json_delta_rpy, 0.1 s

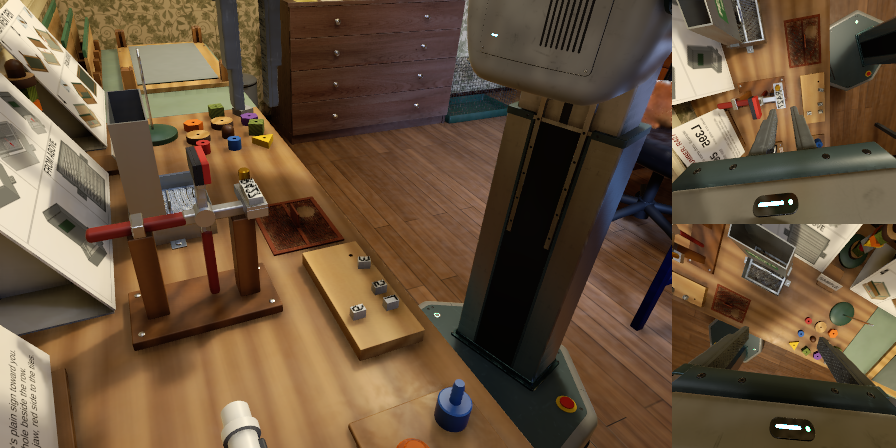R 444 -444 347, 0 0 -100, 0 -100 0, 128. L 571 -85 285, 0 1 -100, -95 31 0, 26. Base. Camera 843 357 452, -56 -62 -55, -75 66 3

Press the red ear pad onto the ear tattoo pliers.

{"done": true}
